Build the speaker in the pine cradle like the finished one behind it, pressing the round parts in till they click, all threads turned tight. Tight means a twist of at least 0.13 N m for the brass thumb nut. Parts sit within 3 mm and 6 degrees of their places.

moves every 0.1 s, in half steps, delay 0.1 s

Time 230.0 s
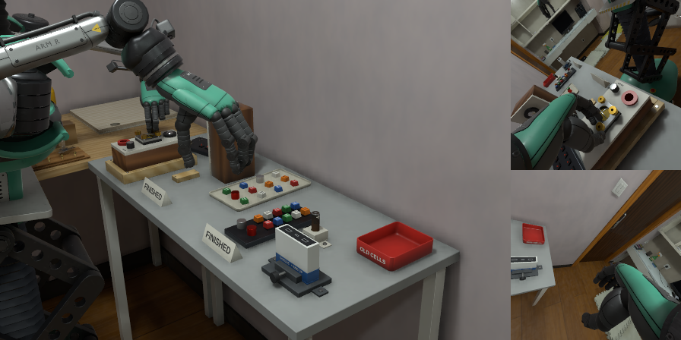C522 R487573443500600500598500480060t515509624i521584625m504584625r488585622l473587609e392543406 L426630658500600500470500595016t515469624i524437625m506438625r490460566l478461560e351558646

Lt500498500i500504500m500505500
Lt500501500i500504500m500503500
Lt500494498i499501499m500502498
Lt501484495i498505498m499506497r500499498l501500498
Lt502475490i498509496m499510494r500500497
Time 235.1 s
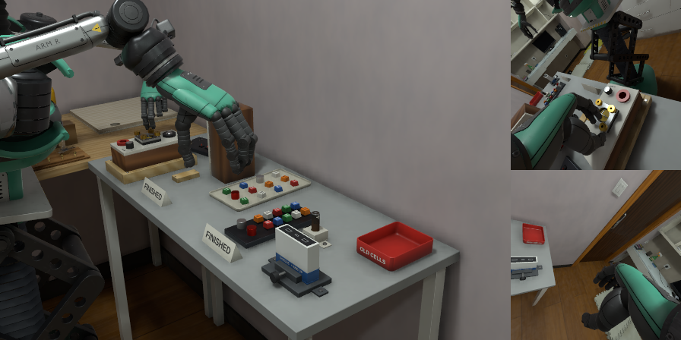C522 R487573443500600500598500480060t515509624i521584625m504584625r488585622l473587609e392543406 L425627658499600500486500599024t515473624i524433625m507434625r490460566l479461560e355557646

L498516497
L500518500
L502514499t500496500i500505500m500504500
hold
Lt500496500i500505500
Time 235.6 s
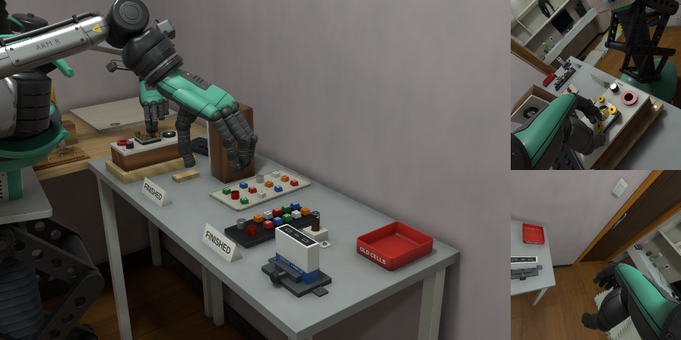C522 R488573443500600500598500480060t515509624i521584625m504584625r488585622l473587609e392542406 L425630658499600500470500595023t515472624i524434625m507435625r490460566l479461560e351558646

Lt500496500i500505500m500504500
Li500505500m500504500
Lt500497500i500505500m500504500
Lt500501500i499500500m500502500
L500500500t501492497i498505498m499503498r500500499l500500499
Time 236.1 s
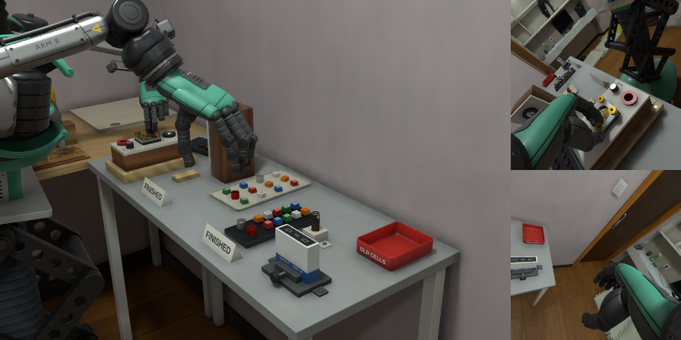C522 R488573443500600500598500480060t515509624i521584625m504584625r488585622l473587609e392542406 L425631658499600500470500595011t515468624i525441626m507441625r490460566l479461560e351558646

Lt502482493i498509496m499507496r500500497l501500497
Lt503475490i498513495m499510495
L500498500499510498500r500500497
L500498500499530498500r500500497l501499497
L502498499500542500500t502478492
L502498499501546502500t501482493i497510496m500508496r500500497
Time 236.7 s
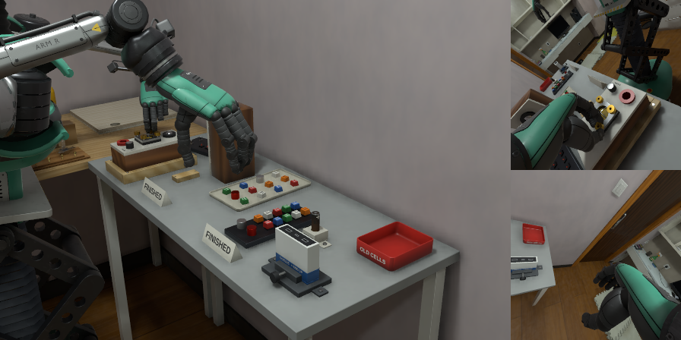C522 R487573444500600500598500480060t515509624i521584625m504584625r488585622l473587609e392542406 L425631658500600500479500598007t516465623i524442625m506442624r490460562l479461556e353558646

L500498500500548500500t500480492i497512495r500500497l500500498
L500500500500548500500t498479491i497513495m500508496l500500498e541494497
L499500498502548499500i497514494r500499497l500500498
L498498501502546499500t495479491m500506497l500499498
L498498501500546500500
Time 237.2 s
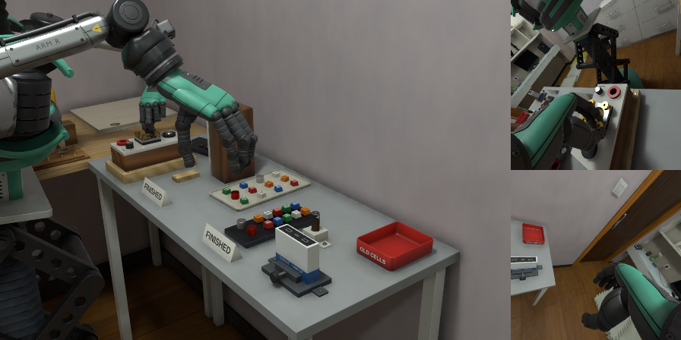C522 R488573443500600500598500480060t515509624i521584625m504584625r488585622l473587609e392542406 L426631657500600500522500597007t521464623i524440626m505445623r491460558l479460553e364558646

L498498501501548502500t492480492i498517494r499499499
L498500501501548502500
L498500501500548500500t491481492m501504498r499499499l500499500e526492495
L496500501500548500500
L496502501500548500500
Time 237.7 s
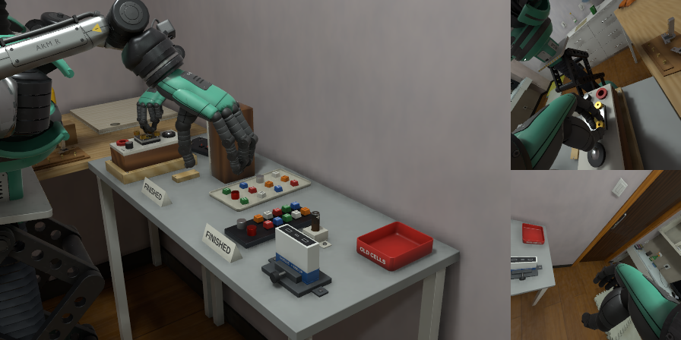C522 R488573443500600500598500480060t515509624i521584625m504584625r488585622l473587609e392542406 L426631657500600500561500579005t517463623i525439626m505446623r490458556l479459551e371558645

L497502502501546502500
L495502503501546502500t502484495i496521492m500502500r500499500
L497504507500536500500t507486495i497516494m499505498
L498504508500518500500i497516495
Lt508486495m500507497
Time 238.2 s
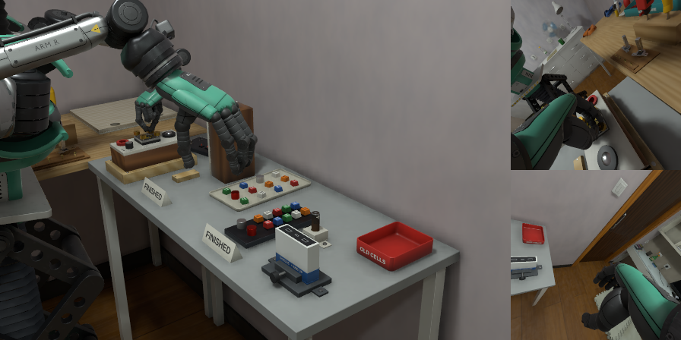C522 R487573443500600500598500480060t515509624i521584625m504584625r488585622l473587609e392542406 L425630656500600499588500548000t509455620i525441626m506447623r490457556l478458551e374557644

Li497517494
Lm500508496
L498504508t504493497i498509497m499505497
L498498508t499500499i499500500m499501499
L498490508502500499500t499501499i499498500m499500499
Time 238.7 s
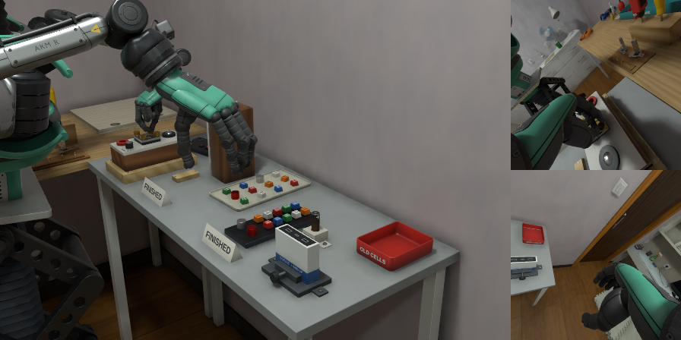C522 R487573443500600500598500480060t515509624i521584625m504584625r488585622l473587609e392542406 L425630656500600499589501546000t510455621i525441626m506446624r490457556l478458551e374557644

L500484507t500501500i499498500m500499499
L499486503t500499500i499500500m500501499
L500492500t501504502i499497500m500498500r500501502l500501501e500492500
Lt503513503i500493499m500492501l501502503e502492499
Lt504514503i500494499m501491501r500502506l500502505
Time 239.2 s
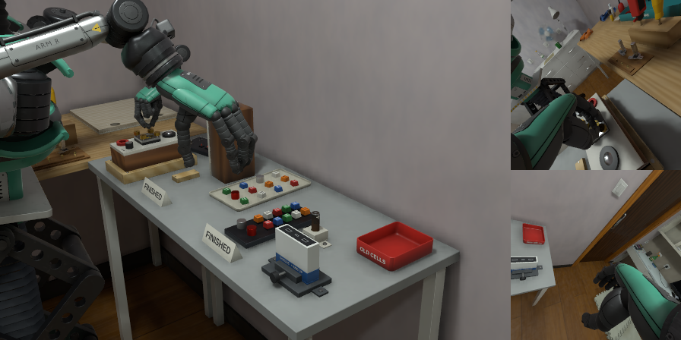C522 R487573443500600500598500480060t515509624i521584625m504584625r488585622l473587609e392543406 L425627657500600500589500546002t510457621i524438626m505443624r490458557l478459552e373555644

Lt504512502r500501504l500500504
L498500501m501496500l500501503
Lt502504501r500500502l500500502
Lm500499500r500500502
Lr500500502l501500502
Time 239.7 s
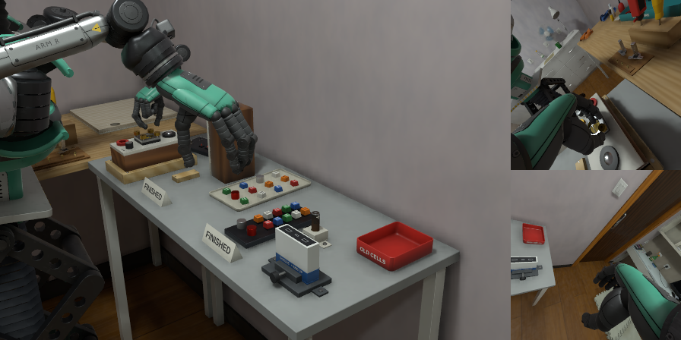C522 R487573443500600500598500480060t515509624i521584625m504584625r488585622l473587609e392542406 L425627657500600500589500546023t515472624i524433626m506434625r490459563l478461557e373555644

L500500500500478500500r500500502
L500500500500442500500r500500502
L498500501500416500500l500500501
L498500501500408500500e464504507
L498498501500406500500
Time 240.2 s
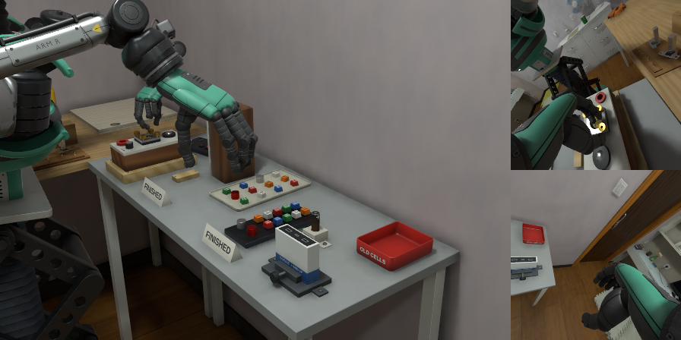C522 R488573443500600500598500480060t515509624i521584625m504584625r488585622l473587609e392542406 L425627658500600500560500580024t515473624i524433626m506434625r490459565l479461559e371557645

L498498501500406500500r500501501
L497500499500406500500
L499498498500404500500
L499502498499426498500
L497508499499464498500
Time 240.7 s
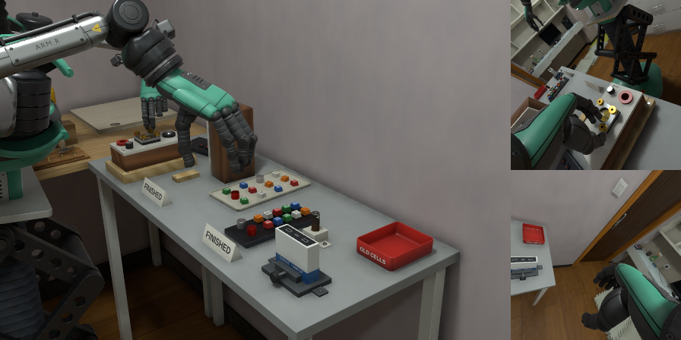C522 R487573443500600500598500480060t515509624i521584625m504584625r488585622l473587609e392542406 L425627658499600500478499598024t515473624i524433626m506434625r490460566l478461559e354558646

L499514498
L502518499e506498501
L502514499t500495500i500506500m500505500
L500506500
L500504500t500495500i500506500
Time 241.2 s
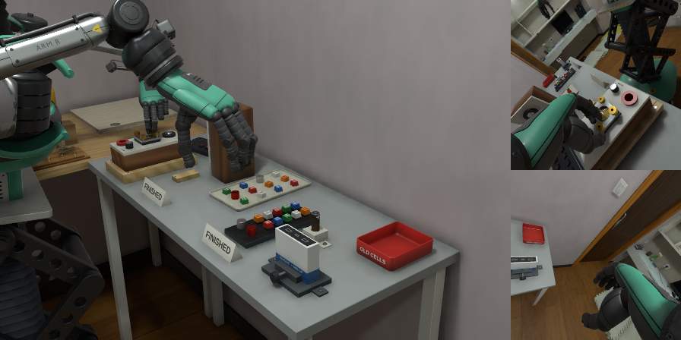C522 R488573443500600500598500480060t515509624i521584625m504584625r488585622l473587609e392543406 L425630658500600500470500595020t515471625i524436626m507435625r490460566l478461559e350558646

Lt500495500i500506500m500505500
Lt500495500i500506500m500505500
Lt500495500i499501500m500505500
Lt500498499i499503499m500501500
Lt501488496i498507497m500504498r500499498l501500499
Lt502480492i498512496m499508496r500500497l501500497
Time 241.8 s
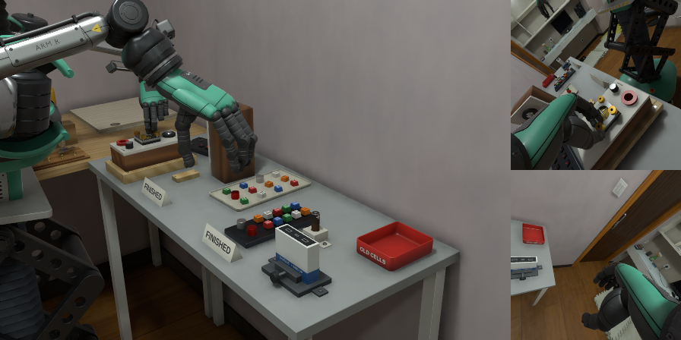C522 R487573443500600500598500480060t515509624i521584625m504584625r488585622l473587609e392543406 L425631658500600500470500595011t515467625i524441626m506441626r490460566l478461559e350558646

Li498511496m499508496
L500498500500510500500i498511496r500500497
L502498499500528500500t502482494r500500497l501500498
L502498499500542500500l501500498
L500500500500546500500t501482494r500500497l500500498
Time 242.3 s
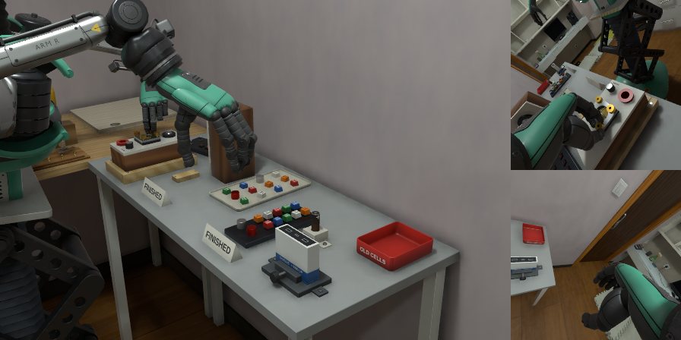C522 R487573443500600500598500480060t515509624i521584625m504584625r488585622l473587609e392543406 L425631658500600500483500599008t516465624i525442626m506443625r490460562l479461556e353558646

L500500500500548500500t500480492i497512495m500507496l500500498
L500498500500548500500t499477491i497514495m500508496r500499497l500500498
L500498500500548500500t498475490i497516494m500509496l500499498e538494496
L497500499500546500500t496476490m500508496r500499498l500499498
L497498499502546499500t494476490i496517493r500499498
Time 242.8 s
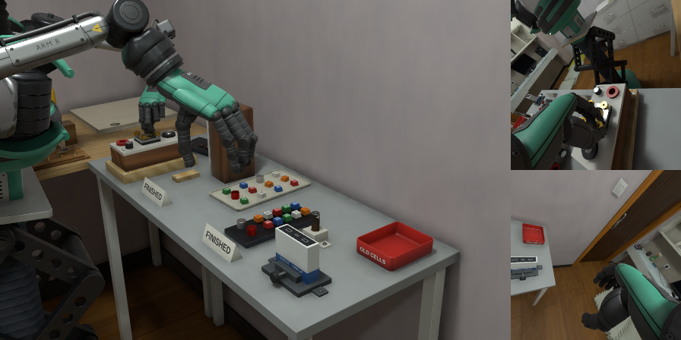C522 R488573443500600500598500480060t515509624i521584625m504584625r488585622l473587609e392543406 L425631657500600500527500596006t521463624i526441626m505444624r490459558l479460553e364558646

L497500499500548500500l500499499
L497500499501548502500
L497498499501548502500t491478490r499499499l500499499e526492495
L497498499500548500500
L496500501500548500500i495518493m501504498r499498499
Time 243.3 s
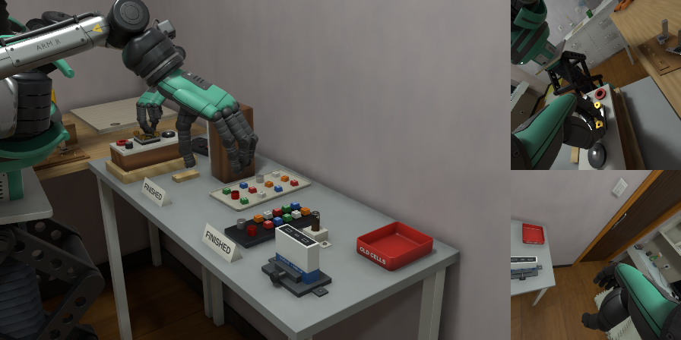C522 R488573443500600500598500480060t515509624i521584625m504584625r488585622l473587609e392543406 L426631657500600500565500576004t519463624i526440626m505447623r490458556l478459551e371558645

L496500501502546499500
L495500503502548499500t493477490i496517494m501502499
L495500503500538500500
Lt490477490m500500499
Lt497479491i496521492m500499500
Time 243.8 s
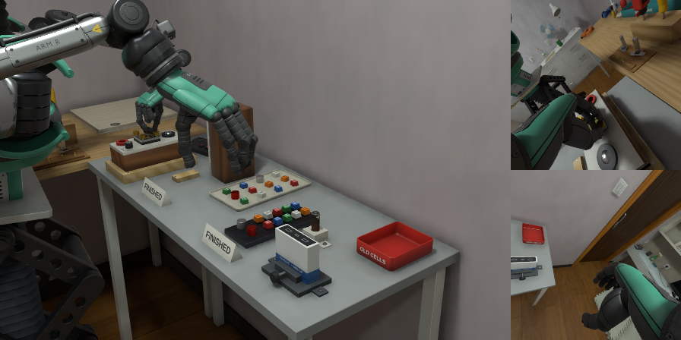C522 R488573443500600500598500480060t515509624i521584625m504584625r488585622l473587609e392542406 L426631657500600499588500547003t512462623i525439627m506449623r490457556l478458551e374557644

Lt503479491i495523491m500501500
L497502507502500499500t511484494i496517494m500507497
Lt510491497m499511495
Lt510491497i497511496
L504498507t509493498i497510496m499510495r500500501l500500501
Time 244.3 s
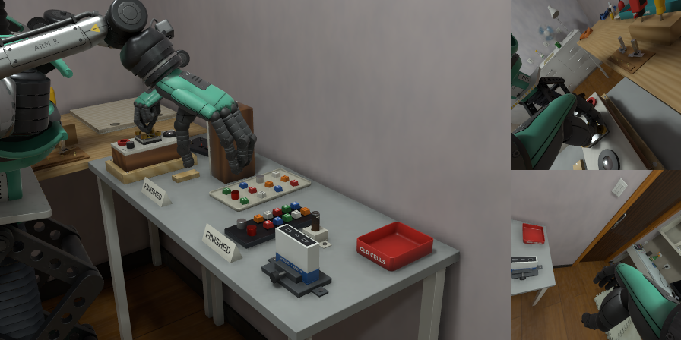C522 R487573443500600500598500480060t515509624i521584625m504584625r488585622l473587609e392543406 L425630656500600499589501546000t508448618i524447625m506444625r490457556l478458551e373557644

L503492508t508502502i498504498m500506497r500500503l500500503e502488499
L503484508502500499500t507512505i500498499m501501498r500501505l501502507
L503480505t507516506i500496500m500499499r500502505l501502504
L503486501t504517505i501491501m500497499r500501504l500501503
L500492500t501516502i501488501m500490500l500500502
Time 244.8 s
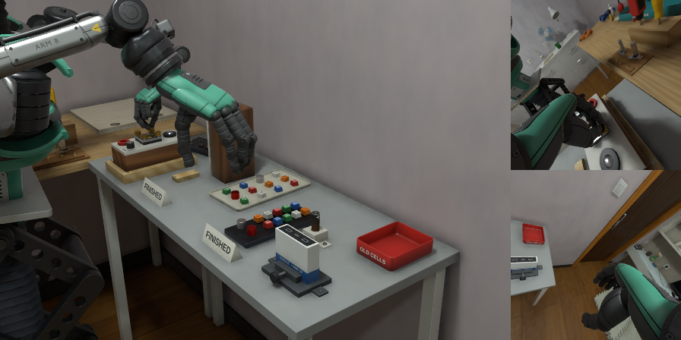C522 R487573444500600500598500480060t515509624i521584625m504584625r488585622l473587609e392542406 L425628657500600500589500546001t514460623i523444625m506443625r490458561l478460556e374555644

Lm500492500r500500502
Lr500500502
Li500498500r500500502l501500501
hold
Lr500501501l501500501
Lr500501501l500501501
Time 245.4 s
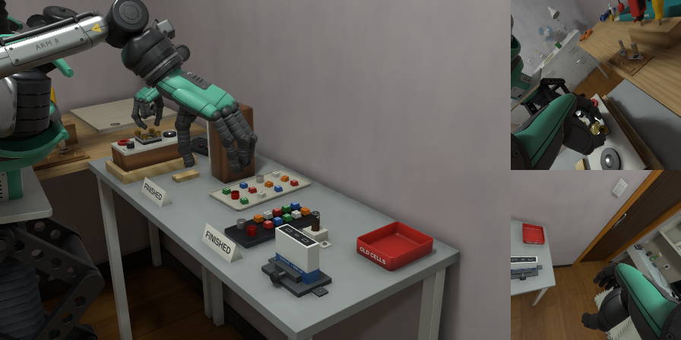C522 R488573443500600500598500480060t515509624i521584625m504584625r488585622l473587609e392542406 L425627657500600500589500546024t515473624i524433625m506434625r490459565l479460559e373554644

hold
L496500498500488500500r500501501
L490498492500470500500
L482498488500450500500
L478496486500434500500
L474496483500426500500
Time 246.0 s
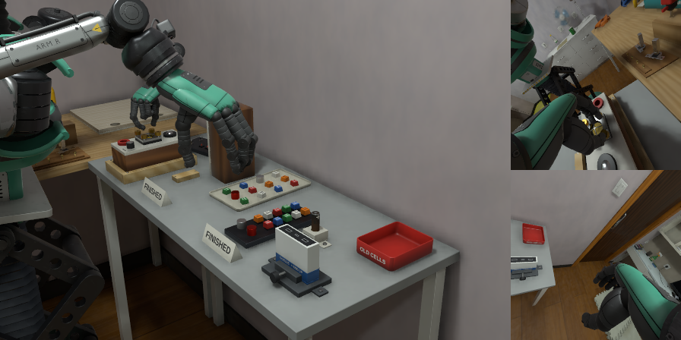C522 R488573443500600500598500480060t515509624i521584625m504584625r488585622l473587609e392542406 L423627655500600500573500568024t515473624i524433625m506434625r490460566l478461559e369555645

L474496483500426500500e432502507
L477496484498434501500e437500503
L484496487497450499500e447500500
L490496492499470498500
L496500498500486500500
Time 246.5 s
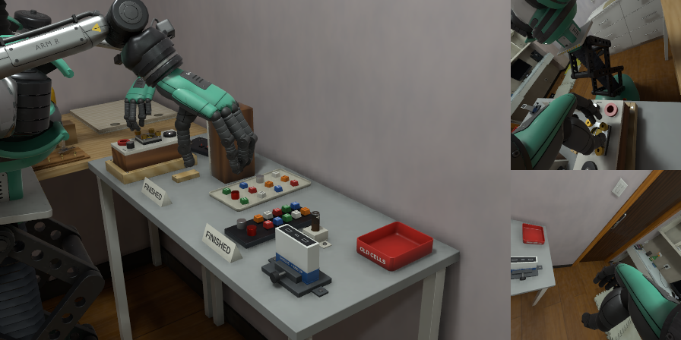C522 R487572443500600500598500480060t515509624i521584625m504584625r488585622l473587609e392543406 L417626652500600500525500597024t515473624i524433625m506434625r490460566l478461559e353556646

hold
hold
hold
hold
L499498498
hold
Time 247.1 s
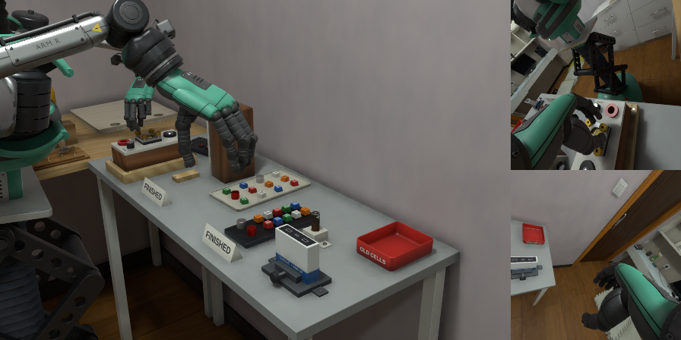C522 R488573443500600500598500480060t515509624i521584625m504584625r488585622l473587609e392542406 L417626652500600500521500598024t515473624i524433625m506434625r490460566l478461559e352556646

hold
L500500500500456500500
L498500501500412500500
L496500501500394500500
L496498498500392500500
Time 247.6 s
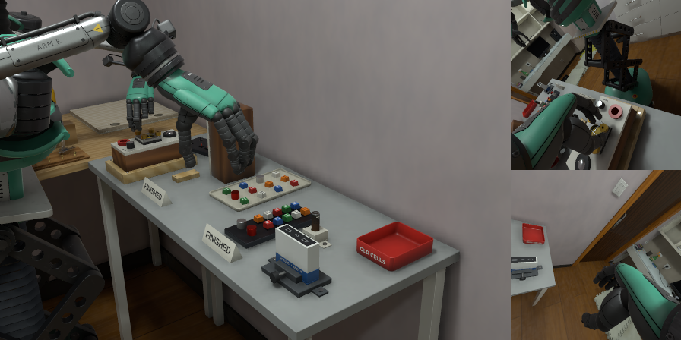C522 R488573443500600500598500480060t515509624i521584625m504584625r488585622l473587609e392542406 L417626652500600500491500600024t515473624i524433625m506434625r490460566l478461559e344557645

L499498498500392500500
L499498498499392498500
L499498498499392498500e412516455
L499500498500394500500
Re502504499 L501498497500404500500e443512461
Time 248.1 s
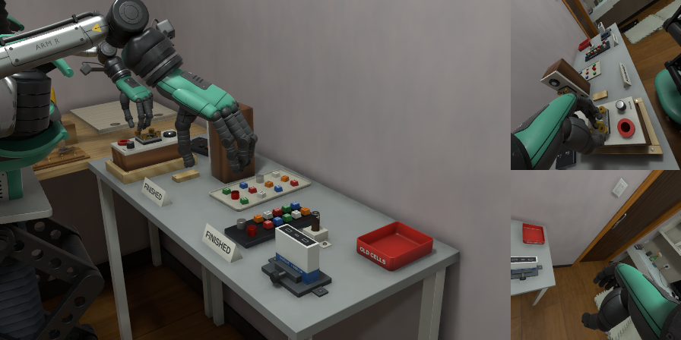C522 R487573443500600500598500480060t515509624i521584625m504584625r488585622l473587609e392543406 L416626652499600500412499548024t515473624i524433625m506434625r490460566l478461559e320560637

L502496499502412499500
L502498499502416499500
L501502497500416500500
Re500500500 L502500499500416500500e500506500
L503500501500412500500
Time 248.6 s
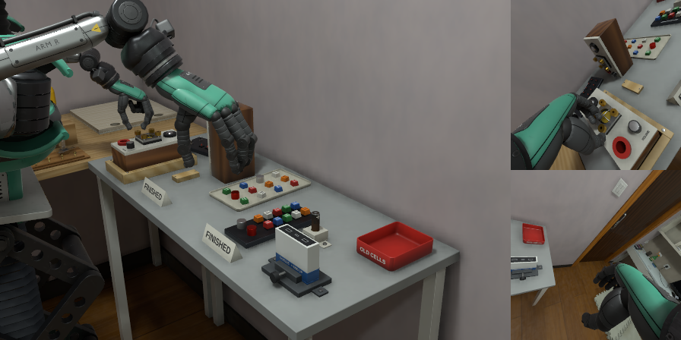C522 R487573443500600500598500480060t515509624i521584625m504584625r488585622l473587609e392543406 L416626651499600500405499468024t515473624i524433625m506434625r490460566l478461559e311561630

L501498502500406500500
L501500502501400502500
L501500502501396502500
L501500502501392502500
L501502502501390504500
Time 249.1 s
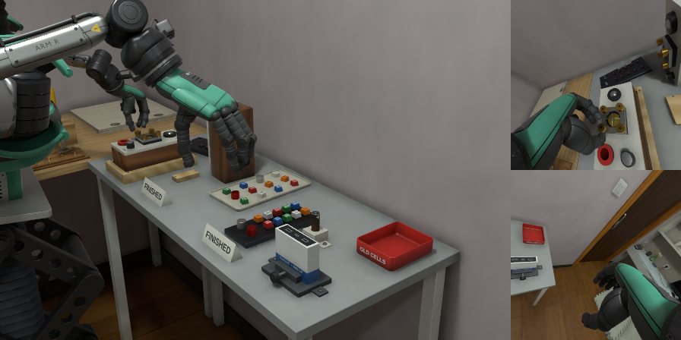C522 R487573443500600500598500480060t515509624i521584625m504584625r488585622l473587609e392543406 L416626651501600499463500407024t515473624i524433625m506434625r490460566l478461559e322560638

L501502502501392504500e618484536
L503500501501392504500
L501498502499392503500
L502500499498392504500e584496507
L502500499498414504500
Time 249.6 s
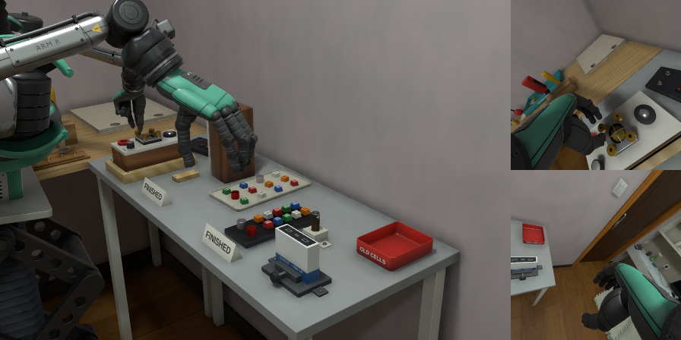C522 R488573443500600500598500480060t515509624i521584625m504584625r488585622l473587609e392543406 L417626651501600500558500418024t515473624i524433625m506434625r490460566l478461559e350557646

L502498499499456503500
hold
hold
hold
hold
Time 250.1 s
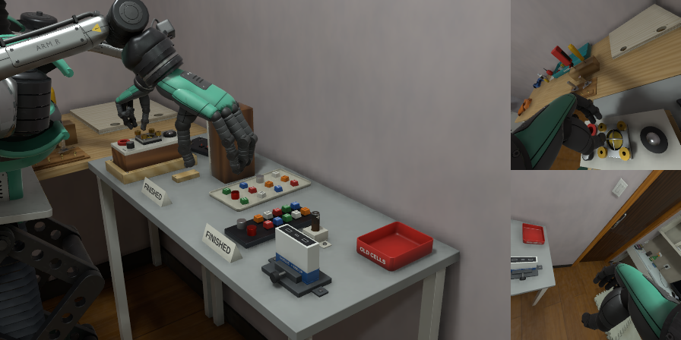C522 R487573443500600500598500480060t515509624i521584625m504584625r488585622l473587609e392543406 L417626651500600500585500447024t515473624i524433625m506434625r490460566l478461559e357557646

L498506501
L498512501
L498516501
L498516501t500498500i500503500m500502500
L498510501t500495500i500505500m500504500
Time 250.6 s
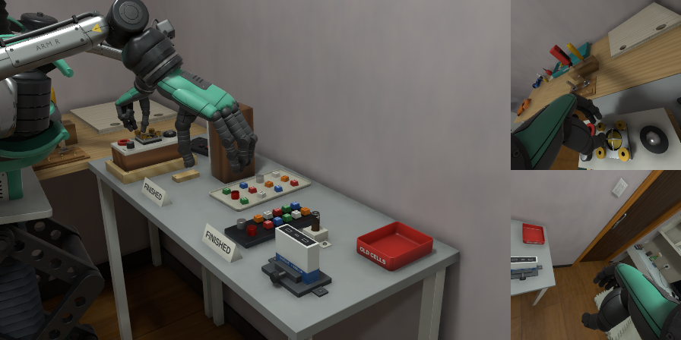C522 R487573443500600500598500480060t515509624i521584625m504584625r488585622l473587609e392543406 L417628651500600500584500446024t515473624i524433625m506434625r490460566l478461559e358558646

Lm500504500
Lt500496500i500505500m500504500
Lt500496500i500505500m500504500
Lt500496500i500505500m500504500
L497500499500508500500t500501500i500502500m500505500
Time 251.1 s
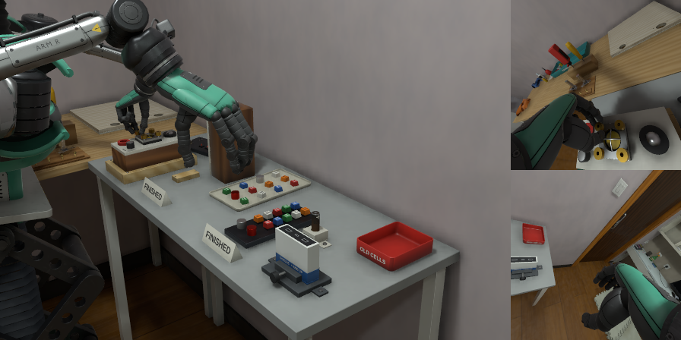C522 R487573443500600500598500480060t515509624i521584625m504584625r488585622l473587609e392543406 L417630651500600500584500446013t515468624i524440626m506439625r490460566l478461559e358558646

L497500499500546500500t501497499i499502499m500501499
L499500498499586498500t501491497i499504498m500502498r500499498l501499498
L499500498499606498500t501485495i498506497m500504497r500500497
L497498499499612498500i499507498l501499497
L497498499502612499500r500500497
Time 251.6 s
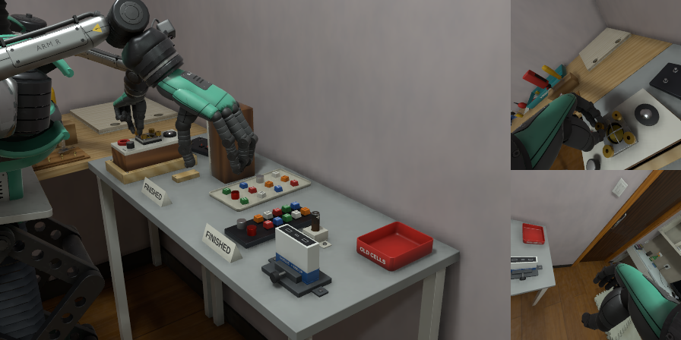C522 R488573443500600500598500480060t515509624i521584625m504584625r488585622l473587609e392543406 L417630651500600499546499411009t516466624i524442625m506441624r490459564l479460558e347559646

L498498501501612497500r500500497l501500498
L498498501501612497500l500500498
L500498500501610497500r500500497l500500498e397512446
Re498496501 L500498500501604497500
L500498500499598498500t499488496r500499497l500499498
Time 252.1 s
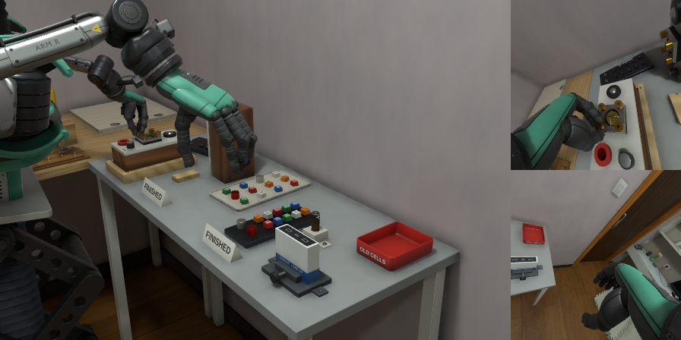C522 R487573443500600500598500480060t515509624i521584625m504584625r488585622l473587609e392543406 L416630651499600500448499415008t516465624i525442625m506441624r490460561l479460555e319561636

L498498501499590498500e467498476
L498500501499582498500
L500498500499578498500m500506498r500499498l500499498
L501498502499576498500
L501498502499578498500
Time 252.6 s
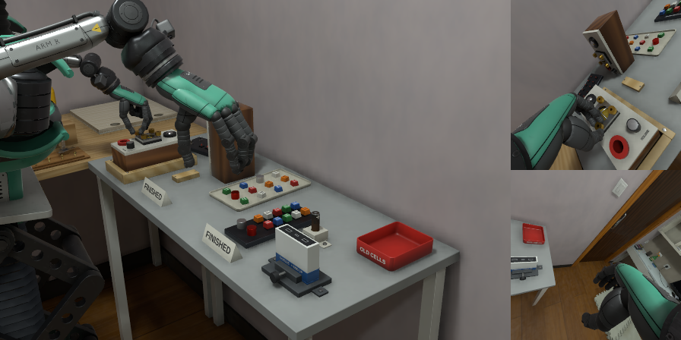C522 R487573443500600500598500480060t515509624i521584625m504584625r488585622l473587609e392543406 L416630652499600500402499479008t514465623i524442625m506440625r490459557l478459552e312560631

L500498500499582498500t501489497r500499499
L500498500501592497500
L500498500501602497500
L500498500499608498500
L500498500500610500500
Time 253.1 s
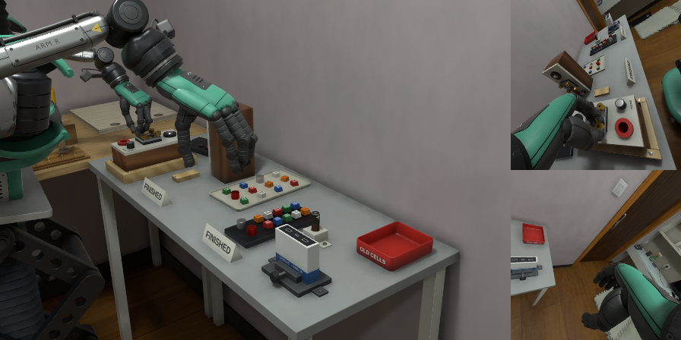C522 R487573443500600500598500480060t515509624i521584625m504584625r488585622l473587609e392543406 L416630652500600500417500556008t515465624i524442625m506441625r490458556l478458551e322560638

L502498499500612500500e603492535
L502498499500612500500
L500498500502612499500
L499500498502612499500e589494510
L499500498501612502500
